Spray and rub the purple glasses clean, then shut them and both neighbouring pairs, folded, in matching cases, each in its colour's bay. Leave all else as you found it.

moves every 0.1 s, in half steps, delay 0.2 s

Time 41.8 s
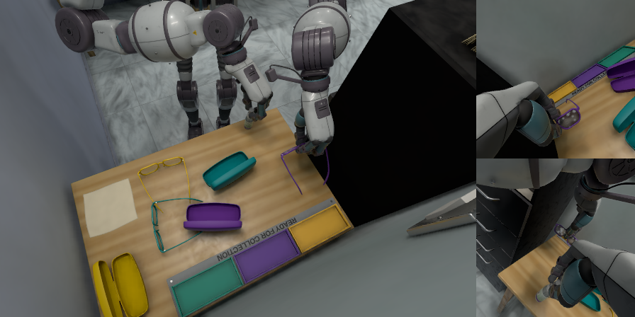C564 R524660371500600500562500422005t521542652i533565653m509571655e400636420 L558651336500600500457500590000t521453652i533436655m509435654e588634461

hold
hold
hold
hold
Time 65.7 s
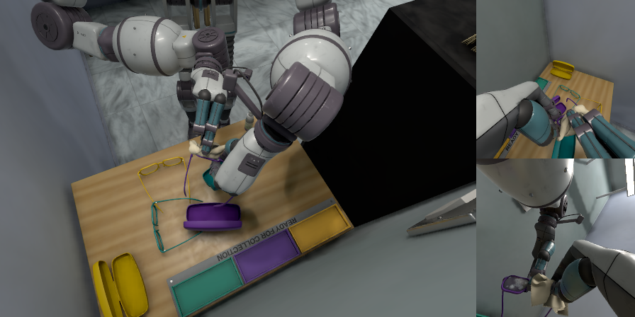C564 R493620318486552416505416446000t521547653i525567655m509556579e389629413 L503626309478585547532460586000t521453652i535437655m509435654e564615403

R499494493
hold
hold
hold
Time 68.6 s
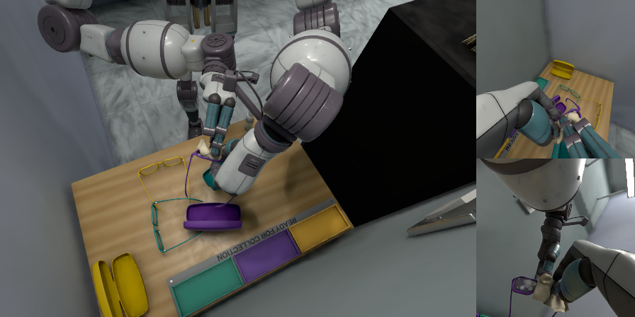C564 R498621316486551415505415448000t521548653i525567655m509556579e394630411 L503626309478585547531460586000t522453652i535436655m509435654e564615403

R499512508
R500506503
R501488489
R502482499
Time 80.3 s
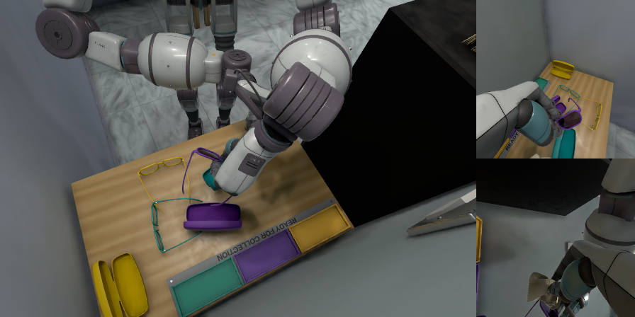C564 R523629322479519404575440472000t521548653i525567655m509556579e401623398 L503626309478585547532461586000t521453652i535437655m509434654e564615403

R425498527515516483500e459512535
R406496530518522478500e453512543
R394498524521528472500e452514549
R392500515525530470500e458514550
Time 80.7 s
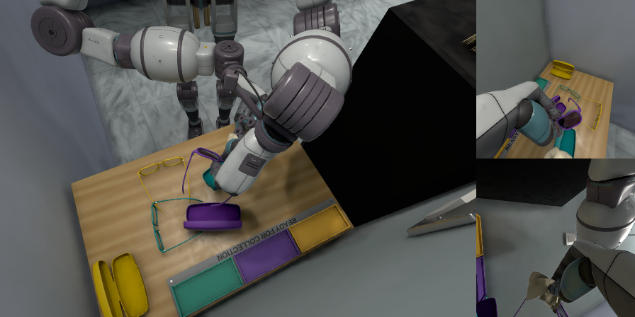C564 R506629328471533410562435456000t521548653i525567655m509556579e392625405 L503626309477585547532461586000t521453652i535437655m509434654e564614403

R391502505526532469500e462512546
R391502498528534467500e466510540
R393506491528536467500e470508537
R400508488527532470500e475506530
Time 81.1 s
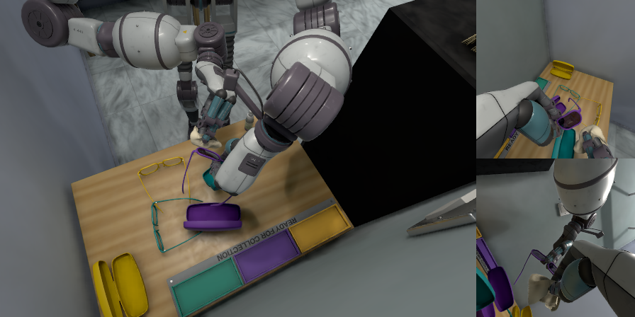C564 R485631330464555424537434435000t521548653i525567655m509556579e383627415 L504626309477585547532461586000t521453652i535437655m509434654e564614403

R438504491516522482500e487502518
R478504498505510493500e499502506
hold
hold
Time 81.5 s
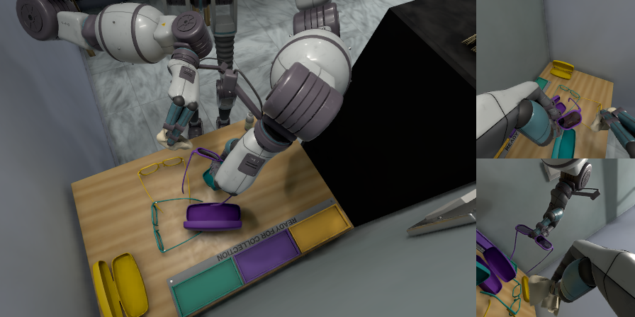C564 R471632329463569438517439423000t521548653i525567655m509556579e379628419 L503626309478585547532461586000t521453652i535437655m509434654e564614403

hold
hold
R499500498
hold
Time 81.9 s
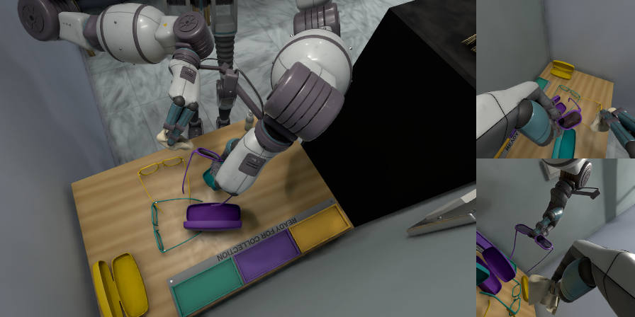C564 R472632329462568438516439423000t521548653i525567655m509556579e379628419 L504626309478585547532461586000t521453652i535437655m509434654e564614403

hold
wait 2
R457506488512514486500
R417514477524526473500
R400522468529532466500e474496519
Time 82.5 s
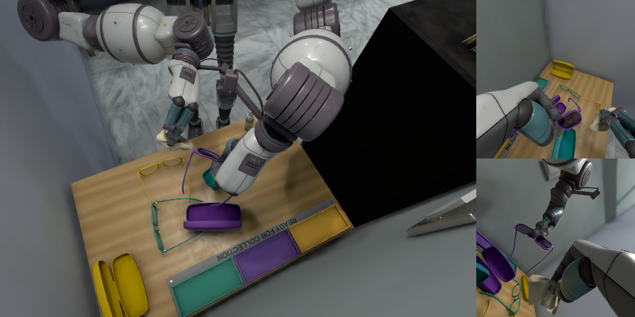C564 R469633328462572441511441420000t521548653i525567655m509556579e379628420 L504626309477585547532461586000t521453652i535437655m509434654e564614403

R401526464529532466500e477494513
R404532457529534466500e483496511
R411536456526532469500e491500508
R445524473515520480500
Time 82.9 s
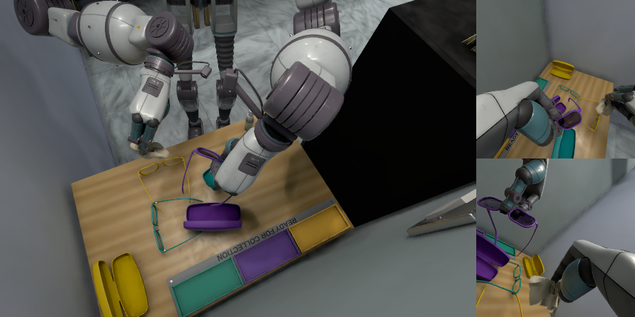C564 R448640322472590467479461411000t521548653i525567655m509556579e374627424 L503626309478585547532461586000t521453652i535437655m509434654e564614403

hold
hold
hold
hold
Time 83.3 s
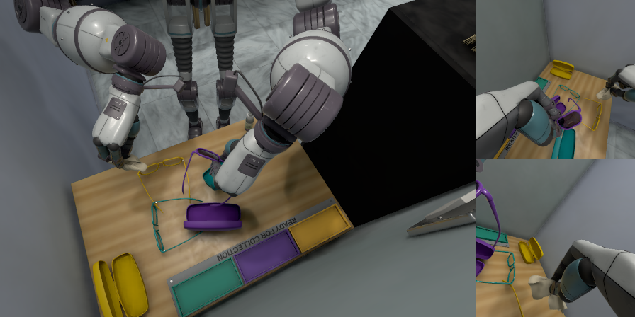C564 R441643319478594475467469411000t521548653i525567655m509556579e373627424 L503626309478585547532461586000t521453652i535437655m509434654e564614403

hold
hold
R502502499
hold
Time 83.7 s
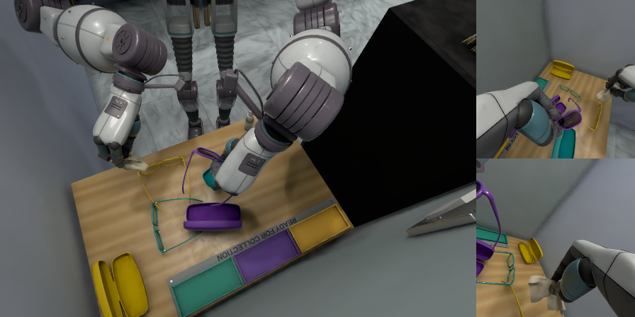C564 R441643319477594475468469411000t521548653i525567655m509556579e373627424 L503626309478585547532461586000t521453652i535437655m509434654e564615403

R500500500
hold
hold
hold
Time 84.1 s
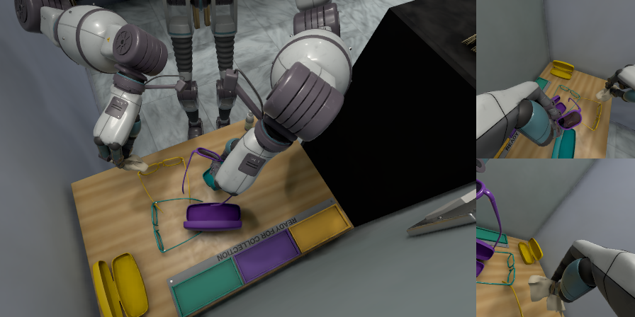C564 R441643319477594475468469411000t521548653i525567655m509556579e373628424 L503626309478585547532461586000t521453652i535437655m509434654e564615403

hold
R467524475513512487500
R433550449523524474500
R424568435523528471500
R434574435521524475500e516500485
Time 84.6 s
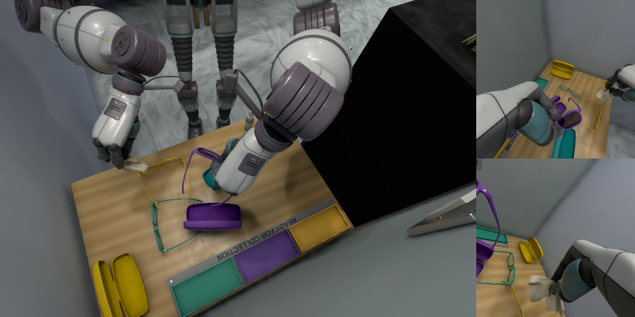C564 R437646316482597482461476411000t521548653i525567655m509556579e374628424 L504626310477585547532461586000t521453652i535437655m509434654e564615403

R449578436518520478500e519498479
R460578445512516483500e522500480
R478578466507510489500
R490570485502506496500
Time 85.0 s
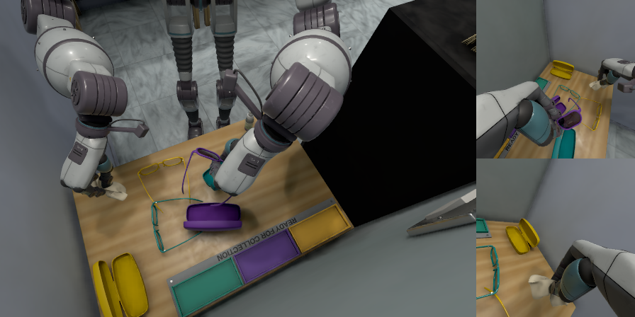C564 R425662303498600499444498417000t521548653i525567655m509556579e378628420 L503626309478585547532461586000t521453652i535437655m509434654e564614403

R496558495
R500548500
R501530502
hold
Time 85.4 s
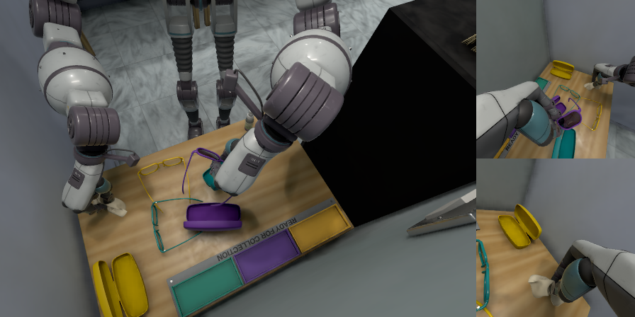C564 R423677300501600501441502420000t521548653i525567655m509556579e382630421 L503626309478585547532461586000t521453652i535437655m509434654e564614403

hold
hold
hold
Rt502509497i502491496m500500501
R500498500t501496499i500504499m500499506
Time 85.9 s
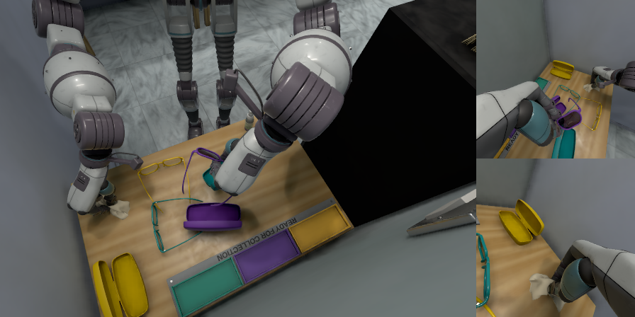C564 R423679300501600501441501419000t521548653i525567655m509556579e382630422 L503626309478585547532461586000t521453652i535437655m509434654e564614403

Rt501482500i498518500m500499511
Rt500477501i497523500m500501509
Rm500500503
R500496500m500500503
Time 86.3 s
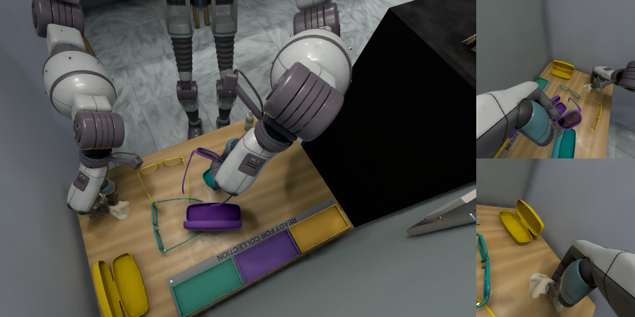C564 R423679300501600501441501419021t521530653i523587655m509555589e382630422 L503626309478585547532461586000t521453652i535437655m509434654e564614403

R500484500
R500470500
R500460500m500500502
R500454500e488488489
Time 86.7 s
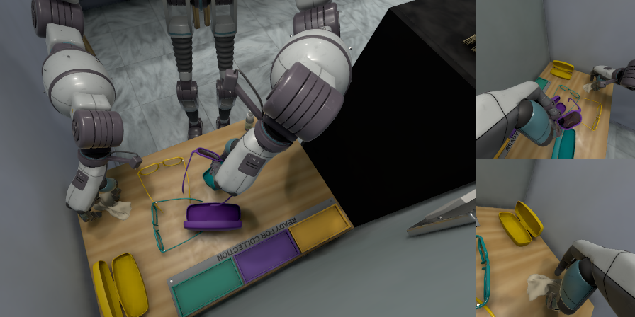C564 R423675300501600501441501420027t521525653i522591655m509555591e381630421 L503626309478585547532461586000t521453652i535437655m509434654e564614403

R500458500
R500464500
R500482500
hold
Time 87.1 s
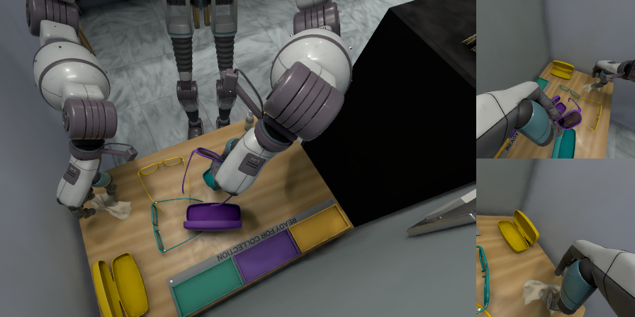C564 R423666300501600501441501419027t521525653i522591655m509555593e380628420 L503626309478585547532460586000t521453652i535437655m509434654e564614403

hold
hold
R514486514500498497500t501502500i500498500 L495498509490506503500
R529472530498496494500t500506500i500495500 L491498520478512505500
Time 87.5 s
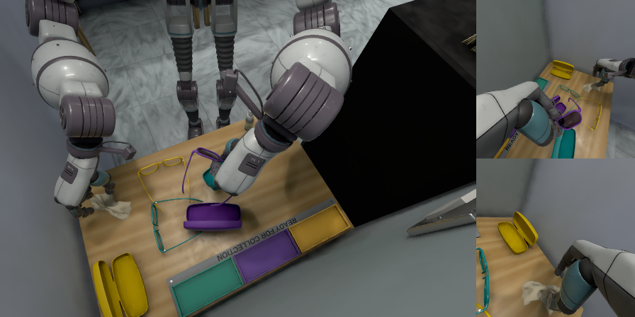C564 R423666300501600501441501419027t521525653i522591655m509555593e380628419 L503626309478586547532461586000t521453652i535437655m509434654e564614403

R545456549494494492500t500509500i500492500 L486498534464518506500
R556446563491492489500t500511500i501490500 L484496541455524508500
R562442568492492486500t500511500i501489500e494514533 L481498543452526510500
R564442567494492487500t500511500i501489500e497512528 L483500542452526510500
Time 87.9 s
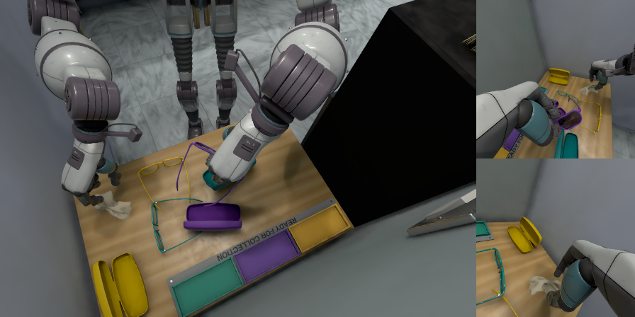C564 R432658309507600497444501417014t521534653i523583655m509555593e379630425 L501626314479594528544483588000t521453652i535437655m509434654e568621413

R563442565494492487500t500503499i500496499e503512526 L483502539452528510500
R564440564493492485500t502515495i503485495m500500497e509514527 L485500538452528510500
R564442567493492485500t500501500i500498500m499500500e512514524 L483504542452526510500
R565442568494492487500t499499501m500500501 L484504541455524511500
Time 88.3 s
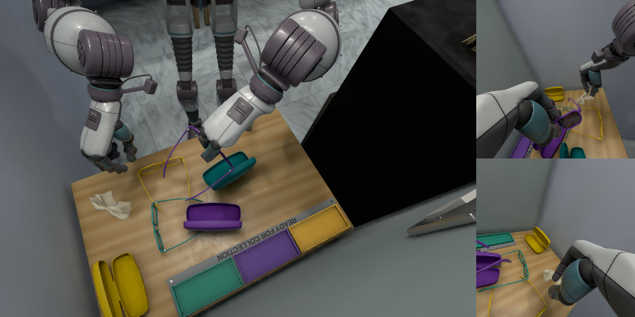C564 R448643324519598491450501413000t522549651i525567652m509555591e379633431 L497626322475597494563521575000t521453652i535437655m509434654e574630430

R564440567494492487500t499497501i499504501 L486502534462522510500
R560444562494492487500t501514495i502487495m500500498 L492504522472516507500
R550458549495492491500t500499501i500501501m500499500 L496504511485508504500
R536470535497494493500t500501500i500501500
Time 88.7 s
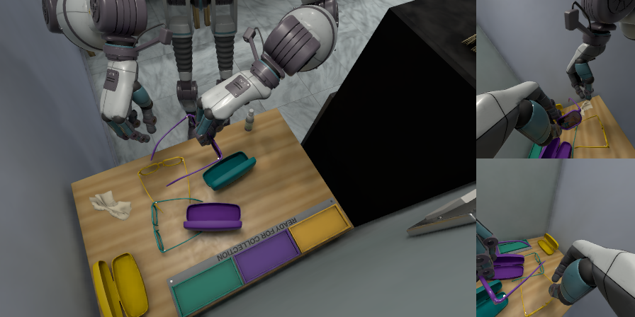C564 R459632337527595487454501411000t522549651i525568653m509555592e383636436 L494626328468591475570541559000t521453652i535437655m509434654e578634445

R518484516t500498501i499503501m500500496
Rt500499501i500502501m500501500
Rt501507498i501493498m500500499
Rt502516494i503484494m500500497
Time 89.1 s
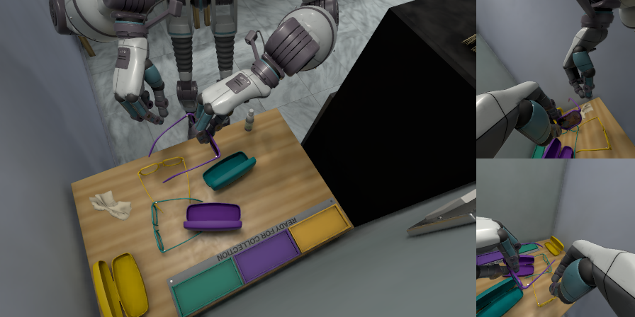C564 R465628341531594486457501410000t521547653i524570654m509554591e385638436 L494626328467591473570542557000t521453652i535437655m509434654e579635446

Rt500496501i500502501m500500502
Ri499505502
R500500497
R505496481503500503500e507494474
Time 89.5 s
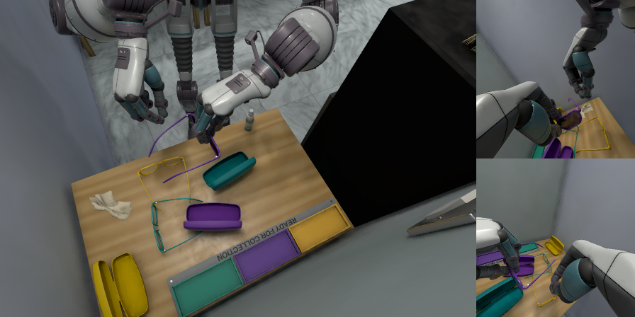C564 R465628341531594487457501410000t522546653i525570655m509554592e385638436 L494626328467591474570542557000t521453652i535437655m509434654e579634446

R510492464505500503500e519490454
R520492455e529492451
R527498457e533496458
R534498462e535496461
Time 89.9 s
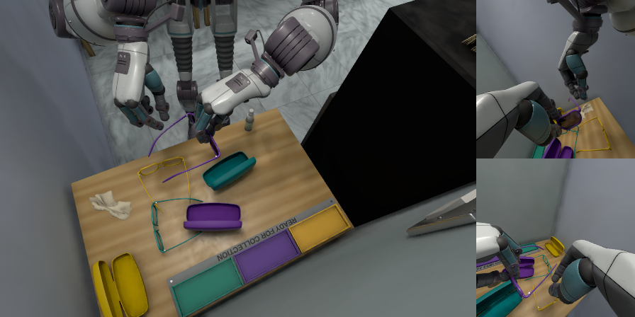C564 R468627334529595489457503410000t522545653i524571655m509554593e389636429 L494626328467591474570542557000t521453652i535437655m509434654e579634446

R538496467e538496464 L498498501
R540496473e537496470
R535498480500500500500
R516492482503494497500
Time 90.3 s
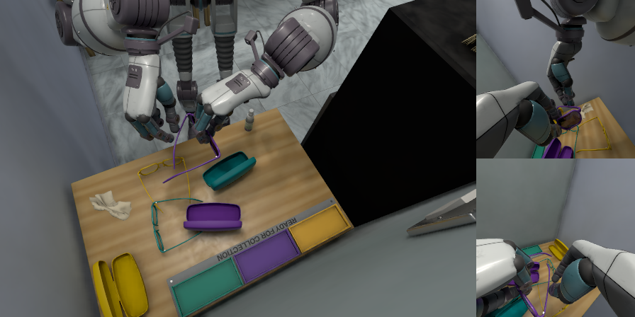C564 R475626327529595489457503410000t521545653i524571655m509554593e396636421 L494626328467591474570542557000t521453652i535437655m509434654e578635446

R497486477506486495500
R491482463512474490500
R497482448518466488500
R508482437520462486500
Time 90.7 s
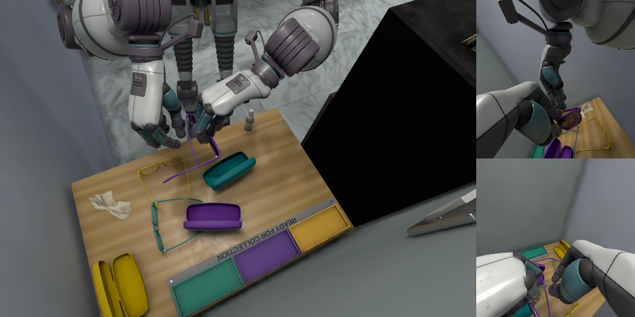C564 R476624321534594500470511405000t522545653i524571655m509554593e397633416 L493626328467591474570542557000t521453652i535437655m509434654e578635446

R518484434520460486500
R525488436520460486500
R531490436520460486500
R536496440519460485500
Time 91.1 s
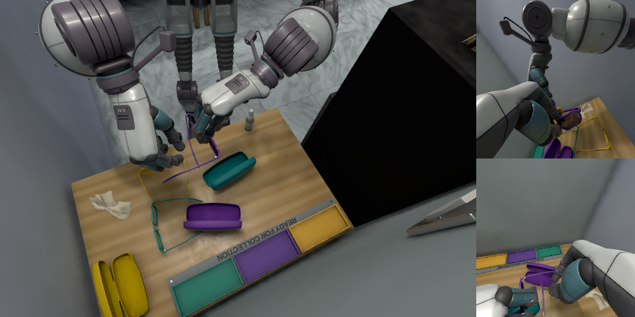C564 R481621309539589525499528404000t522545653i524571655m509554593e400625402 L494626328467591474570542557000t521453652i535437655m509434654e578635446

R542500443519460485500
R542510450520462486500
R538518461518464488500
R519534485512472490500
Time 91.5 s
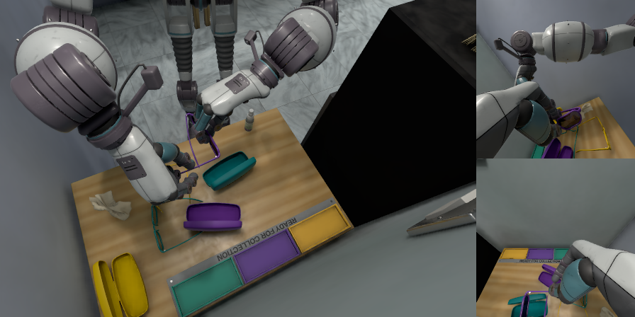C564 R489621299536579549530540413000t522545653i524571655m509554593e409615387 L494626328467591474570542557000t521453652i535437655m509434654e578635446

R499540511509480492500
R480530529505490496500
R468510536
R467502542
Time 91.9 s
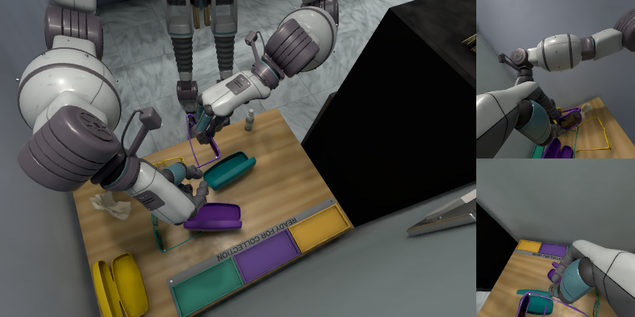C564 R488627302532575558542543421000t522545653i524571655m509554593e411614385 L494626328467591474570542557000t521453652i535437655m509434654e578635446

R476502547
R488502546
R495500542
R502500537
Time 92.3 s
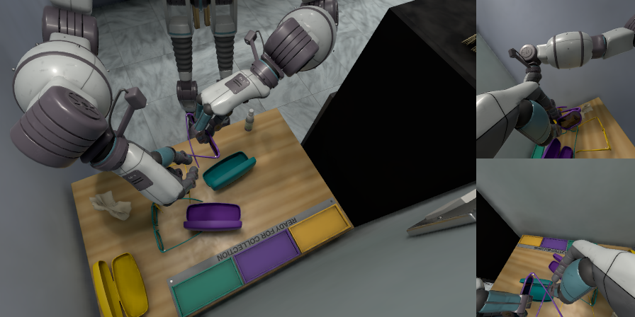C564 R484628310533575557542543420000t522545653i524571655m509554593e405619392 L493626328467591474570542557000t521453652i535437655m509434654e578635446

R504500530
R503500516
R500500503
R488498489
